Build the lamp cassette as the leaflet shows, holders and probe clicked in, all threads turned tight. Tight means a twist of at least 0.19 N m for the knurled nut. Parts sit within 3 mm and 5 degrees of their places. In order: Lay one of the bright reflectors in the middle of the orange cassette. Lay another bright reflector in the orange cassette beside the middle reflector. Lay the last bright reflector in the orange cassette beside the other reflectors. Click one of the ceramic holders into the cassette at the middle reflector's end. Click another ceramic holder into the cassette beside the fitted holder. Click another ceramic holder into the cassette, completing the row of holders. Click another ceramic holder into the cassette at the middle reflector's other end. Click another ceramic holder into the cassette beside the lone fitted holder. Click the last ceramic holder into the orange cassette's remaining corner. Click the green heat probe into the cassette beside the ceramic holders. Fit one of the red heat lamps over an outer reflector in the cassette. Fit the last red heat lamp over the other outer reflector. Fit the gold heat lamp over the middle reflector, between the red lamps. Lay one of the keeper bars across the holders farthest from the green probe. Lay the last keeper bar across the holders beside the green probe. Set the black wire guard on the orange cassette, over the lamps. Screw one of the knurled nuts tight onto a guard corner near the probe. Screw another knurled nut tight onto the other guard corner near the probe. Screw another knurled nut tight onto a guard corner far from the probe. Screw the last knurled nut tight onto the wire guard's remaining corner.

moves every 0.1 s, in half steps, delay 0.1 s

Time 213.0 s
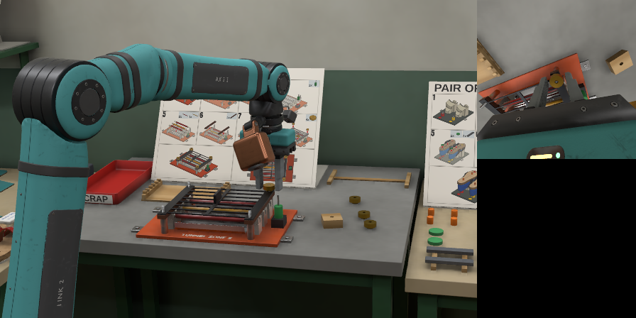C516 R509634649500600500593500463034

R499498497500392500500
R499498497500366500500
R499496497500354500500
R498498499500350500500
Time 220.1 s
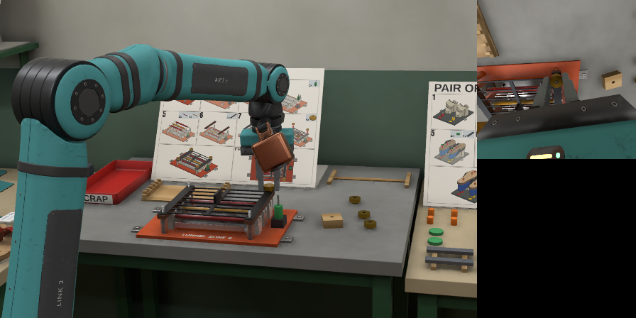C516 R509635649501600500598499481023

hold
R499494497500506500511
hold
hold
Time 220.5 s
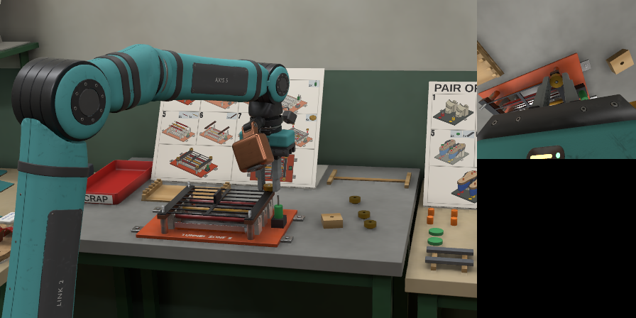C516 R509634649501600500591499457034

hold
hold
R498498499
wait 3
R498498499502484501500
R498500499500464500500
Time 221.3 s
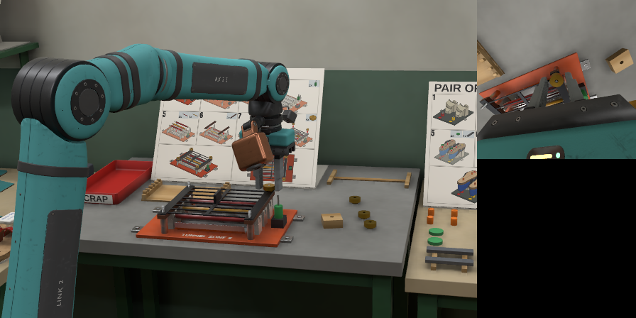C516 R509634649500600500591500459034

R499500497500426500500
R499498497500390500500
R498498499500364500500
R498498499500354500500
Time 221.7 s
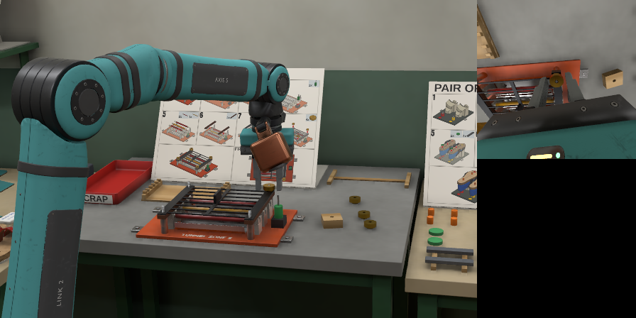C516 R509635649500600500600500507034

R498498499500350500500
R498498499500350500500
R499496497501348498500
R499498497501348498500
